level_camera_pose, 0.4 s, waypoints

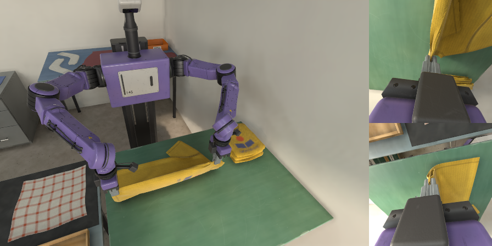R -240 670 385, -1 100 1, -37 -1 93, 4. L 167 670 543, 0 100 1, -36 -1 93, 4. Base. Camera 789, 2 64 77, 100 -4 0
R440668346499600501463499593004 L542668386500600501464499593004 B500500500

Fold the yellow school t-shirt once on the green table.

R441669344500600500463500593002 L542669384500600500464500593001
